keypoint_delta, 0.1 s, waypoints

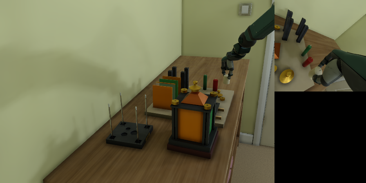R 440 459 1253, 0 100 0, -24 0 97, 15, tips 15 26 124, 15 67 125, 6 44 65. Base. Camera 1353, -2 38 92, 100 6 0

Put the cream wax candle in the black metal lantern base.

R500428499498499514504499487t501508498i501491498m500501498
